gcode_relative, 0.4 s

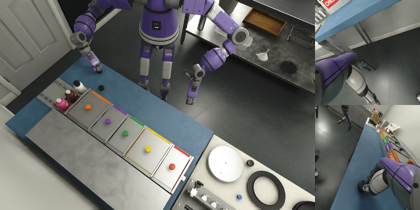R 256 -350 881, 0 0 -100, 64 77 0, 0, tips 15 38 124, 16 57 125, 6 44 69, -10 40 61. L 273 279 750, -25 0 -97, -97 1 25, 96, tips 15 12 123, 21 -106 124, 4 -106 125, -13 -107 122. Base. Camera 961 127 1894, -45 -4 -89, -16 99 3

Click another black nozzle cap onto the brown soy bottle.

T1 G91 G1 X0.0 Y0.1 Z20.5
T1 M100 (middle) 0.1 0.3 -3.6
T1 M100 (ring) 0.0 1.0 -3.3
